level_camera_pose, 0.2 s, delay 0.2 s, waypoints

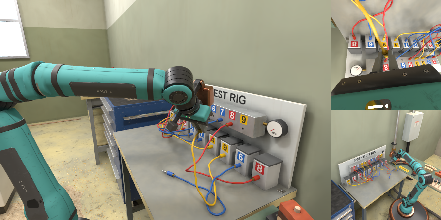R 122 251 613, 40 77 50, -78 -1 63, 14. Camera 479, -1 28 96, 100 2 0
R530563403540577550422499563014

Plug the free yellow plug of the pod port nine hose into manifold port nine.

R546565408555577532449500586000
